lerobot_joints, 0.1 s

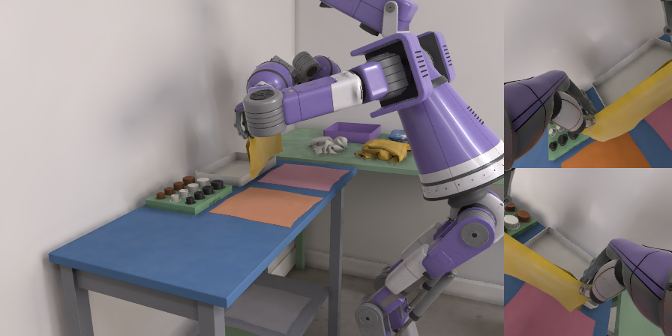R joints 96 33 -65 121 45 -98 66, 501 -49 184, 0 0 -100, 99 11 0, 1, tips 16 38 123, 21 53 126, 4 55 125, -12 49 122. L joints 97 49 -65 128 49 -94 70, 487 138 183, 0 0 -100, -100 -2 0, 0, tips 15 -43 123, 22 -54 126, 4 -57 124, -12 -51 122. Torso joints 410. Base. Camera -249 1374 484, 49 -83 -27, -86 -50 -2
{"right_j1.pos": 96.5, "right_j2.pos": 33.1, "right_j3.pos": -64.6, "right_j4.pos": 120.5, "right_j5.pos": 44.6, "right_j6.pos": -97.7, "right_j7.pos": 66.2, "right_grip.pos": 1, "right_thumb_x.pos": 16.2, "right_thumb_y.pos": 38.4, "right_thumb_z.pos": 123.4, "right_index_x.pos": 21.3, "right_index_y.pos": 53.2, "right_index_z.pos": 125.6, "right_middle_x.pos": 4.3, "right_middle_y.pos": 55.0, "right_middle_z.pos": 124.7, "right_ring_x.pos": -12.3, "right_ring_y.pos": 48.8, "right_ring_z.pos": 122.0, "left_j1.pos": 97.0, "left_j2.pos": 49.5, "left_j3.pos": -64.9, "left_j4.pos": 128.2, "left_j5.pos": 48.8, "left_j6.pos": -94.3, "left_j7.pos": 70.2, "left_grip.pos": 0, "left_thumb_x.pos": 15.0, "left_thumb_y.pos": -42.6, "left_thumb_z.pos": 122.8, "left_index_x.pos": 22.3, "left_index_y.pos": -54.1, "left_index_z.pos": 125.9, "left_middle_x.pos": 4.5, "left_middle_y.pos": -57.0, "left_middle_z.pos": 123.8, "left_ring_x.pos": -12.2, "left_ring_y.pos": -50.8, "left_ring_z.pos": 121.5, "t1.pos": 410.2, "forward.pos": 0.0, "left.pos": 0.0, "turn_left.pos": 0.0}

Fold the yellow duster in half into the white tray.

{"right_j1.pos": 97.2, "right_j2.pos": 36.6, "right_j3.pos": -64.1, "right_j4.pos": 120.2, "right_j5.pos": 46.5, "right_j6.pos": -95.2, "right_j7.pos": 64.1, "right_grip.pos": 0, "right_thumb_x.pos": 16.0, "right_thumb_y.pos": 49.5, "right_thumb_z.pos": 119.2, "right_index_x.pos": 20.7, "right_index_y.pos": 45.1, "right_index_z.pos": 122.2, "right_middle_x.pos": 3.8, "right_middle_y.pos": 52.1, "right_middle_z.pos": 123.7, "right_ring_x.pos": -12.3, "right_ring_y.pos": 49.6, "right_ring_z.pos": 122.0, "left_j1.pos": 98.2, "left_j2.pos": 45.1, "left_j3.pos": -65.8, "left_j4.pos": 125.8, "left_j5.pos": 47.9, "left_j6.pos": -96.0, "left_j7.pos": 71.1, "left_grip.pos": 0, "left_thumb_x.pos": 16.3, "left_thumb_y.pos": -52.1, "left_thumb_z.pos": 119.0, "left_index_x.pos": 20.7, "left_index_y.pos": -43.6, "left_index_z.pos": 121.8, "left_middle_x.pos": 4.4, "left_middle_y.pos": -56.9, "left_middle_z.pos": 123.8, "left_ring_x.pos": -12.2, "left_ring_y.pos": -51.4, "left_ring_z.pos": 121.5, "t1.pos": 409.6, "forward.pos": -0.1, "left.pos": 0.0, "turn_left.pos": 0.0}
